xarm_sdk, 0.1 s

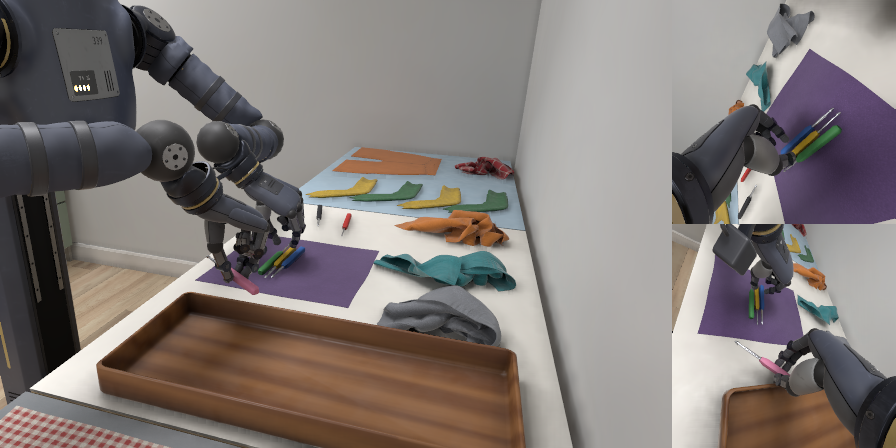R 461 -140 78, 0 0 -100, 50 87 0, 8, tips 14 35 125, 23 58 125, 6 57 126, -10 43 56, -22 41 51. L 452 79 43, 1 34 -94, -100 3 0, 8, tips 15 -31 125, 15 -63 126, 6 -44 74, -10 -41 65, -21 -39 60. Base. Camera 781 -744 401, -25 91 -34, 96 28 4
right.set_servo_cartesian([460.6, -139.7, 77.9, -179.8, 0.0, 150.1])
right.set_gripper_position(67)
right.move_thumb(14.4, 34.9, 124.8)
right.move_index(23.1, 57.9, 125.0)
right.move_middle(6.0, 57.1, 125.9)
right.move_ring(-10.0, 42.8, 55.6)
right.move_little(-21.9, 41.4, 51.1)
left.set_servo_cartesian([451.6, 78.9, 43.1, -179.9, 19.7, -91.4])
left.set_gripper_position(70)
left.move_thumb(14.8, -30.5, 124.5)
left.move_index(15.4, -63.2, 125.7)
left.move_middle(6.3, -43.7, 74.4)
left.move_ring(-9.6, -40.8, 65.2)
left.move_little(-21.3, -39.1, 59.7)
base.move(0.0, 0.0, 0.0)

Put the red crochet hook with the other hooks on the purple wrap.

right.set_servo_cartesian([460.2, -135.7, 77.8, -179.8, 0.0, 148.1])
right.set_gripper_position(0)
right.move_thumb(14.7, 48.0, 120.8)
right.move_index(22.2, 52.3, 123.0)
right.move_middle(5.6, 49.8, 122.6)
right.move_ring(-10.1, 43.1, 55.2)
right.move_little(-21.2, 40.6, 52.0)
left.set_servo_cartesian([453.9, 85.2, 54.2, -179.8, 19.2, -91.1])
left.set_gripper_position(79)
left.move_thumb(14.8, -29.6, 124.5)
left.move_index(15.3, -63.3, 125.7)
left.move_middle(6.2, -43.8, 74.4)
left.move_ring(-9.6, -40.7, 65.2)
left.move_little(-21.1, -39.1, 59.8)
